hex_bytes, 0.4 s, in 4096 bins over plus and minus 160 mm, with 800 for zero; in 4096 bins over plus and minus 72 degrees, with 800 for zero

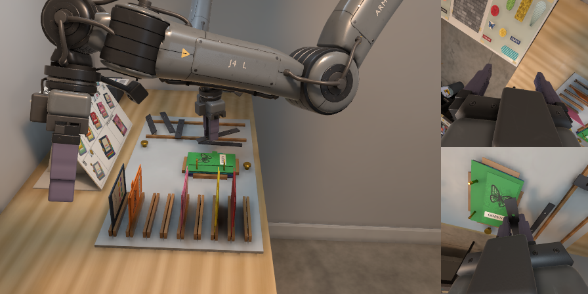R -8 583 1145, 4 100 2, -49 0 87, 21. L -201 319 472, -11 93 -36, -30 31 90, 94. Base. Camera 1496, 2 48 88, 100 -4 0

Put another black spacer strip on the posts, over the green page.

AAE4C385E812836AC8FFF800800800800800800000800800800
